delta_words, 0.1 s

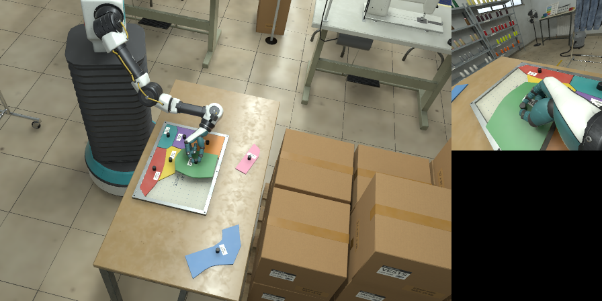R -18 1464 1096, 15 63 -77, -98 2 -17, 3, tips 14 33 124, 16 59 126, 7 44 69, -9 40 62, -20 38 54. Base. Camera 1517, 6 78 62, 100 -8 0

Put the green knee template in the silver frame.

R down 3 away 1 tipaway 0 close 3t502510498i500491497m500500500r500500500l501500500 B500500500
